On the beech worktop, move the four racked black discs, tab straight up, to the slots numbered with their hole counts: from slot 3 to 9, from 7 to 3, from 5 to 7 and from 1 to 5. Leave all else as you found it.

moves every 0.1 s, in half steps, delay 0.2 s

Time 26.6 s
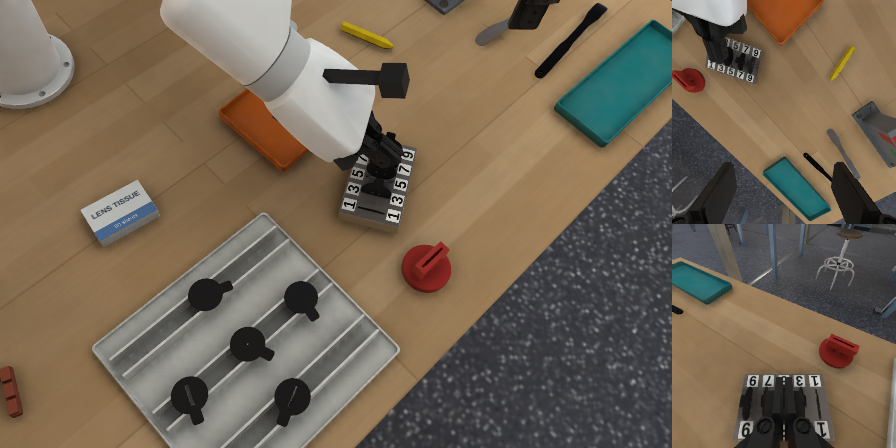C564 R527646347574564481476500403001e442556438 L557613380497600497492503600089e541524483

R500510500
R500512500
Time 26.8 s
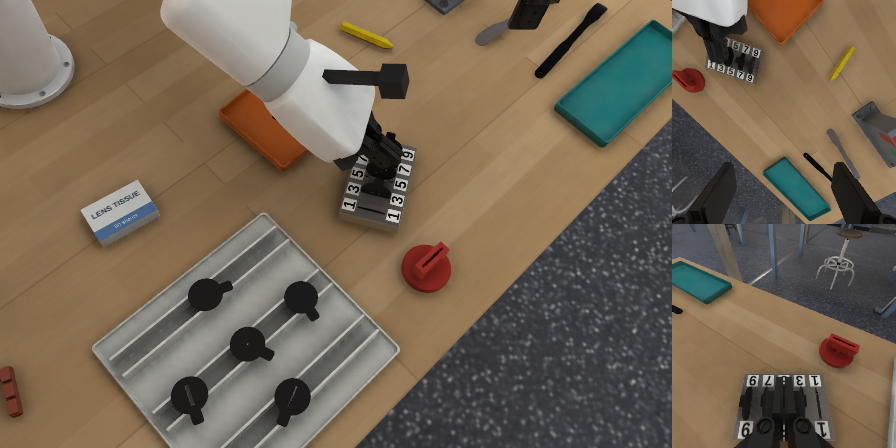C564 R527646347574564481476500403001e442556438 L557613380497600497492503600089e541524483

R500512500
R500512500
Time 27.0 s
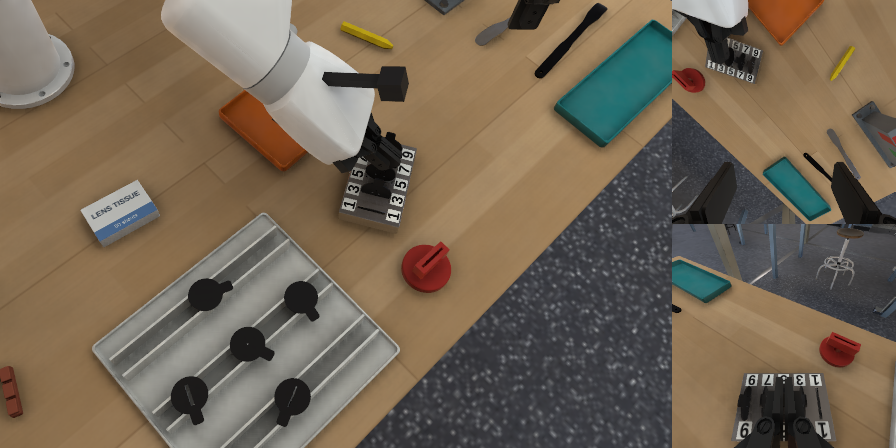C564 R527647347574564481476500403001e442557438 L557613380497600497492503600089e541524483

R500510500500500500510
R500506500500500500505
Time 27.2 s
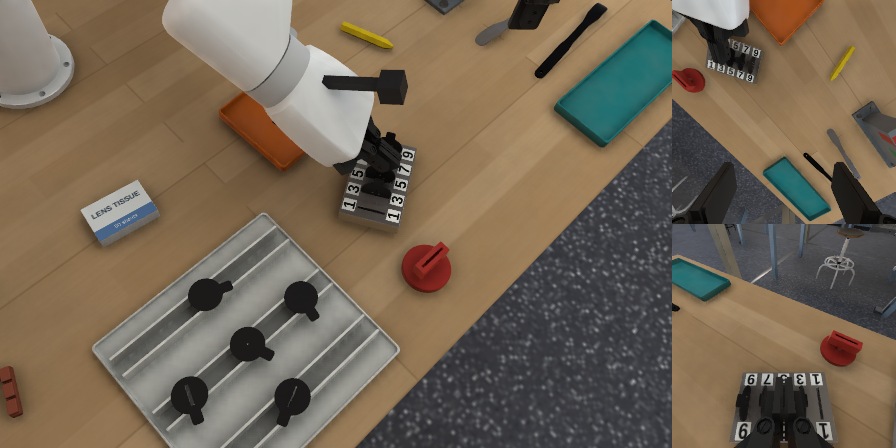C564 R527649347574564481476500403001e443557438 L557613380497600497492503600089e541524483

hold
hold
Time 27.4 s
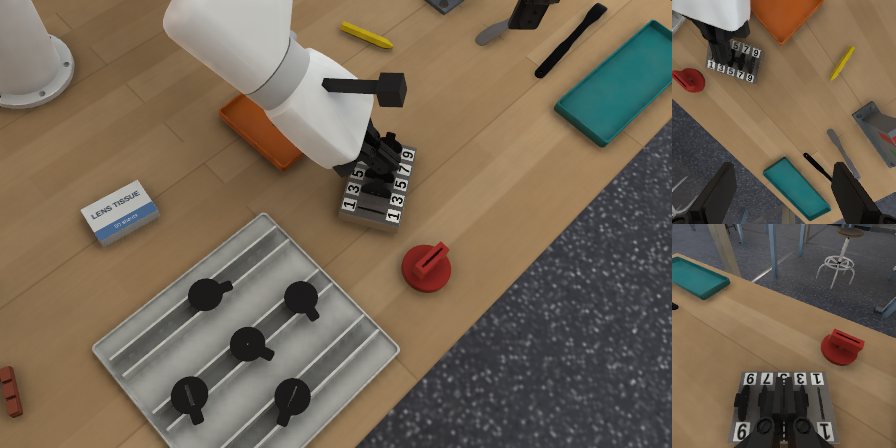C564 R527649347574564481476500403001e444558438 L557613380497600497492503600089e541524483

hold
hold
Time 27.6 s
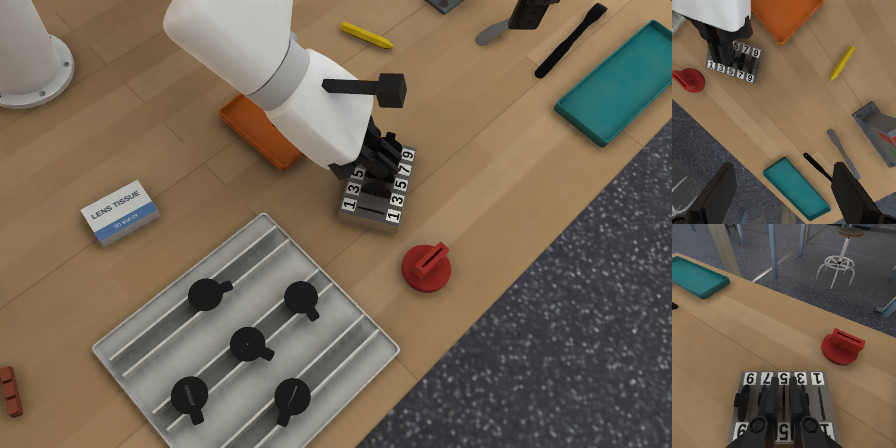C564 R527650347574564481476500403011e444558438 L557613380497600497492503600089e541524483

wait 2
R500488500
R500474500
R498456501e473468493
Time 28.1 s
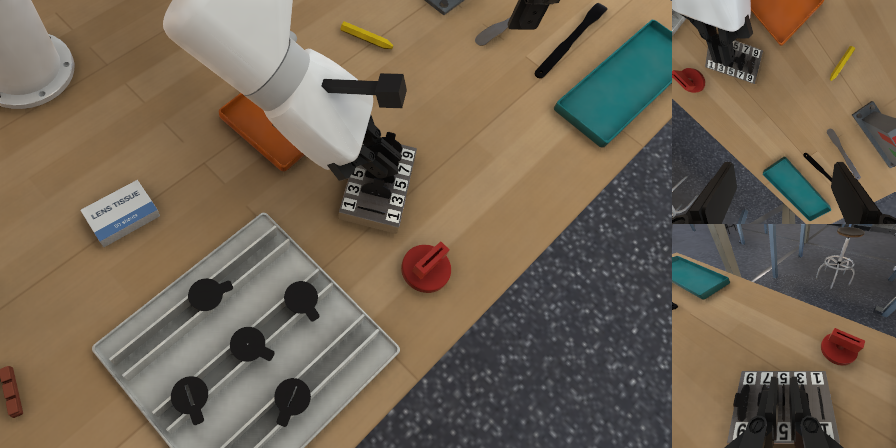C564 R527650347574564481476500403011e444558438 L557613380497600497492503600089e541524483

R495444503500500500540e460460491
R488430502500500500540
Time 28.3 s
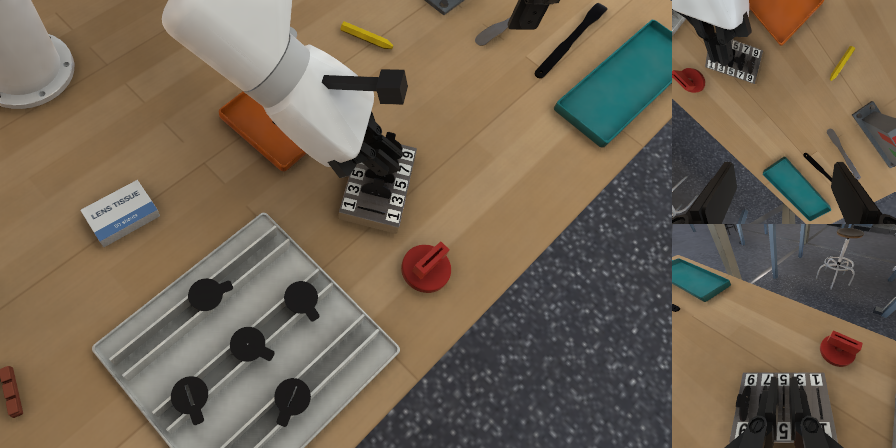C564 R527647347574564481476500403011e443557438 L557613380497600497492503600089e541524483

R480424505500500500540
R473424506500500500540
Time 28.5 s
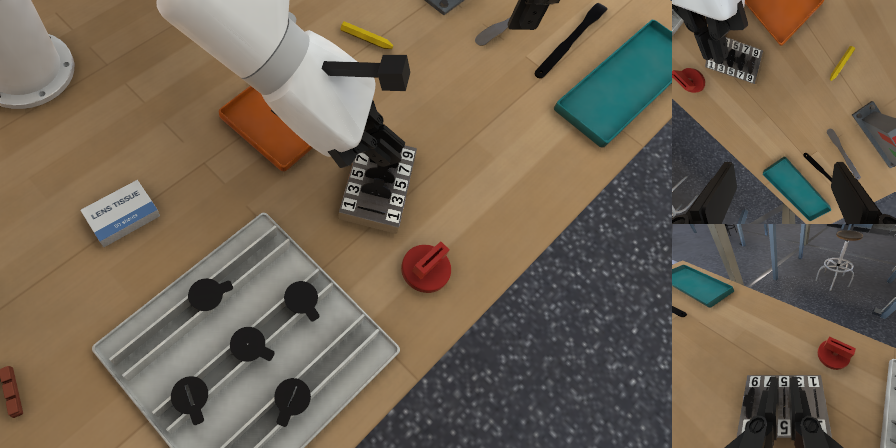C564 R526641347574564481476500403011e439553437 L557613380497600497492503600089e541524483

R470432508500500500540
R472446507500500500540
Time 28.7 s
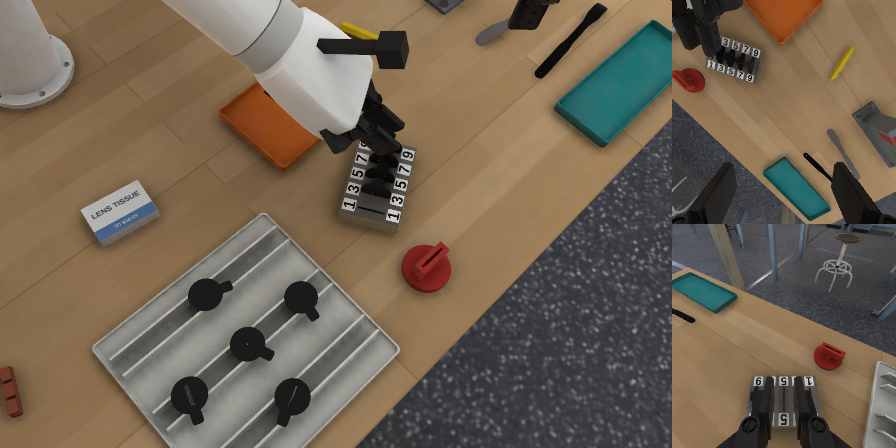C564 R524634348574564481476500403024e432548436 L557613380497600497492503600089e541524483

R478458506500500500540
R484472504500500500539
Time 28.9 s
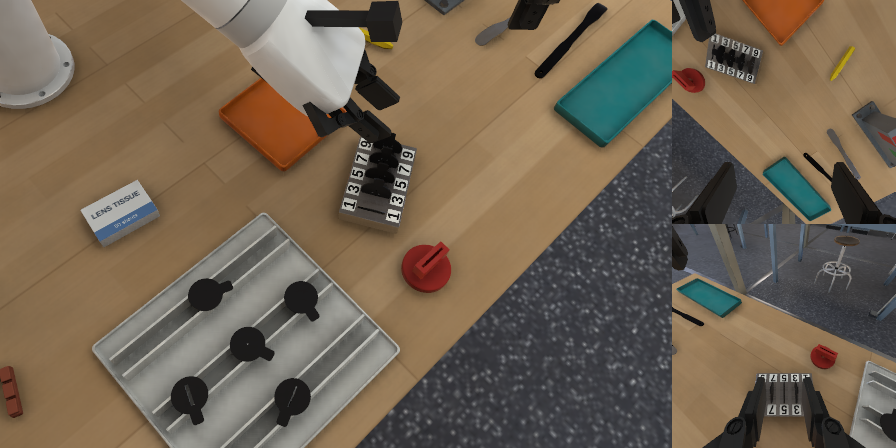C564 R521626349574564481476500403041e424545436 L557613380497600497492503600089e541524483

R490484503
R496494500
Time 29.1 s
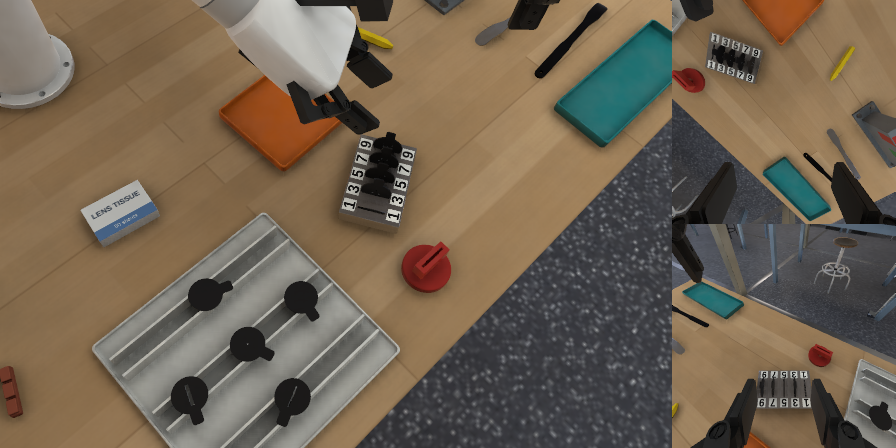C564 R518622349574564481476500403059e419544437 L557613380497600497492503600089e541524483

hold
hold
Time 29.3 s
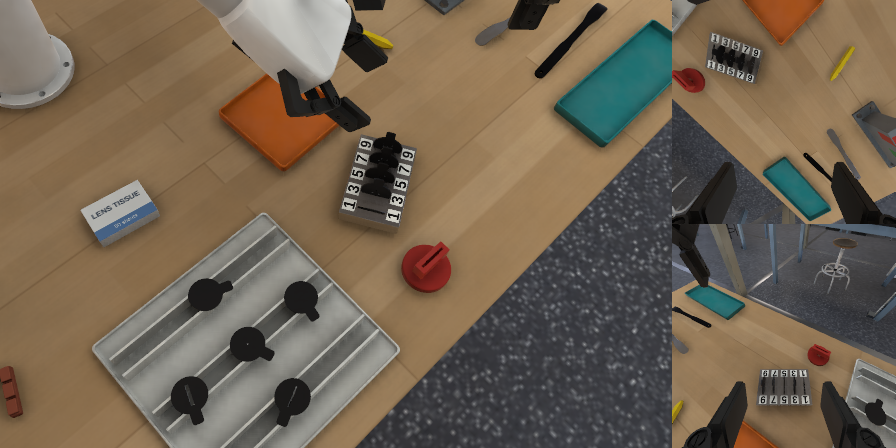C564 R517620350574564481476500403077e416545438 L557613380497600497492503600089e541524483

hold
hold
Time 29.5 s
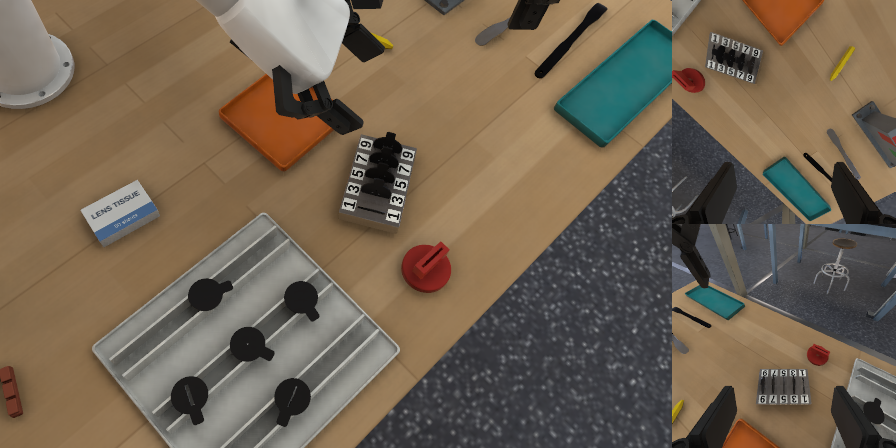C564 R517620349574564481475500403089e416545438 L557613380497600497492503600089e541524483

hold
hold
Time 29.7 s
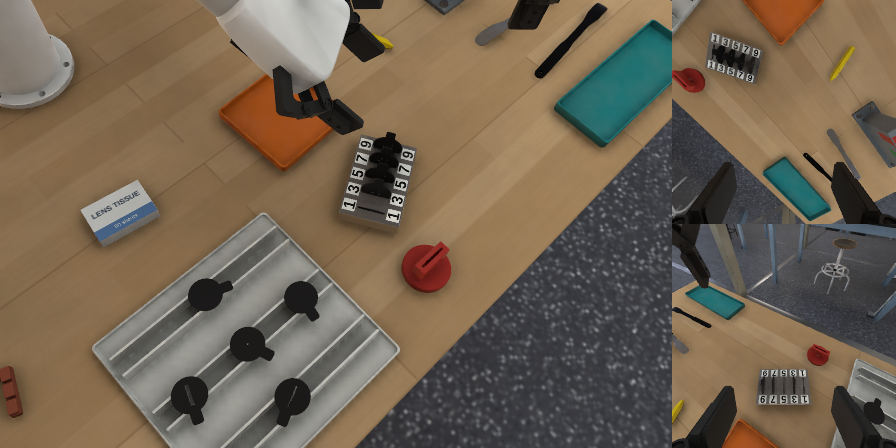C564 R517620349574564481476500403089e416545438 L557613380497600497492503600089e541524483

hold
hold
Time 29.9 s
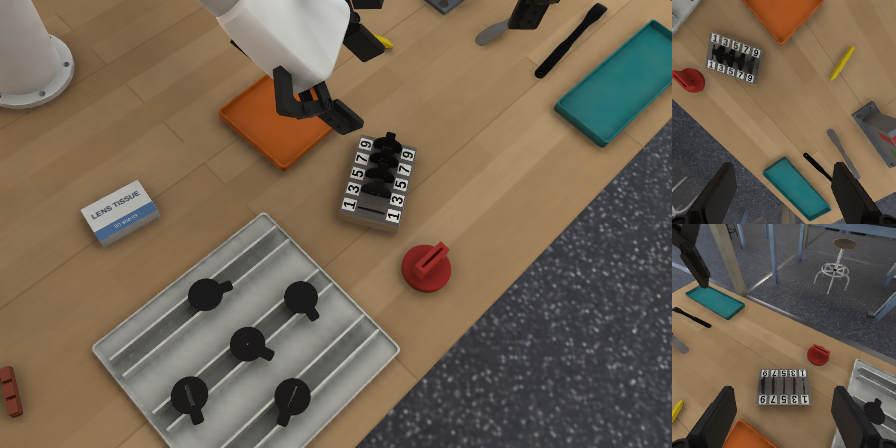C564 R517620349574564481476500403089e416545438 L557613380497600497492503600089e541524483

hold
hold
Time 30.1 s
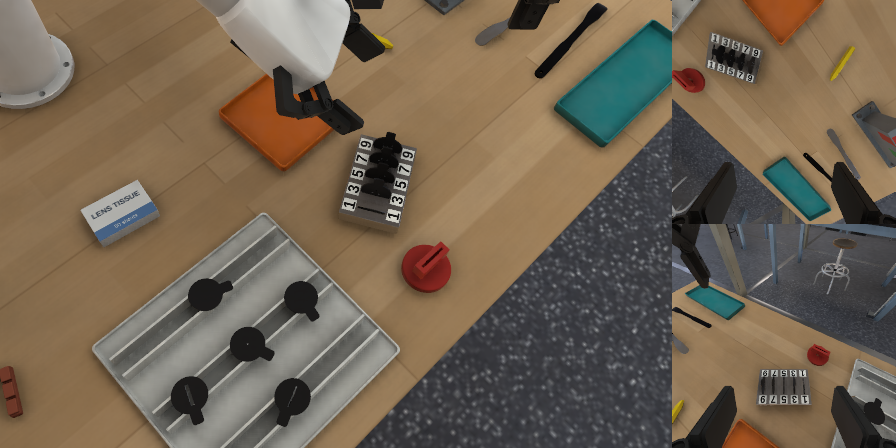C564 R517620349574564481476500403089e416545438 L557613380497600497492503600089e541524483

hold
hold
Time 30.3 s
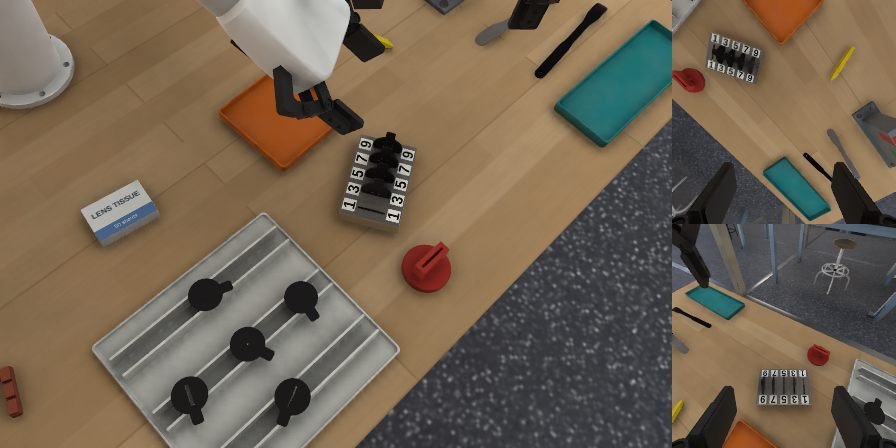C564 R517620349574564481476500403089e416545438 L557613380497600497492503600089e541524483

done
